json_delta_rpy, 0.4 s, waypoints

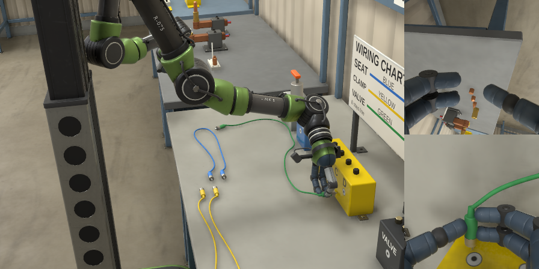R 545 -356 48, 0 -33 -94, -1 94 -33, 7, tips 0 -13 129, 12 12 130, -12 11 130. L 236 483 133, 28 47 -83, -96 19 -22, 23, tips 0 21 129, 12 -19 130, -12 -19 130. Base. Camera 95 -1501 849, 10 89 -45, 99 -14 -5

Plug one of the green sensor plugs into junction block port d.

{"right": {"position": {"x": 15.2, "y": 0.1, "z": -0.8}, "rotation": {"roll": 0.2, "pitch": 2.5, "yaw": 3.1}, "grip": 0.00, "thumb": {"thumb_x": 0.0, "thumb_y": 8.6, "thumb_z": -4.6}, "index": {"index_x": 0.0, "index_y": -9.9, "index_z": -6.0}, "middle": {"middle_x": 0.0, "middle_y": -7.9, "middle_z": -4.9}}, "left": {"grip": 0.19, "thumb": {"thumb_x": 0.0, "thumb_y": 0.0, "thumb_z": 0.2}, "index": {"index_x": 0.0, "index_y": -0.3, "index_z": 0.1}, "middle": {"middle_x": 0.0, "middle_y": -0.3, "middle_z": 0.1}}, "base": {"forward": 0.1, "left": 0.1, "turn_left": 0.0}}
